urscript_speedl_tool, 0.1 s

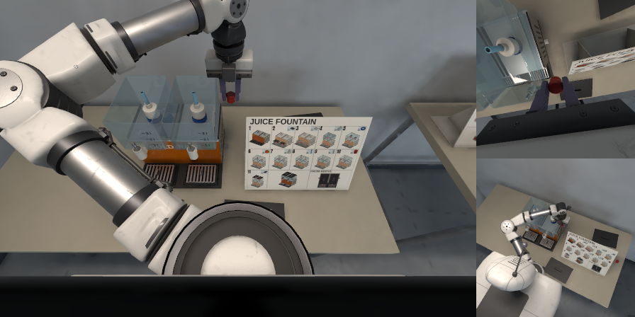R -21 366 444, 0 100 1, 100 0 -1, 26. Base. Head 0 58. Camera 726, 0 85 53, 100 0 0

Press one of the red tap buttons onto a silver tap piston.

speedl(in_tool([0.000, 0.000, 0.000, 0.00, 0.00, 0.00]), a=5)
rq_move(255)
set_base([-0.069, 0.186, -0.01])
set_head([0.00, 0.00])
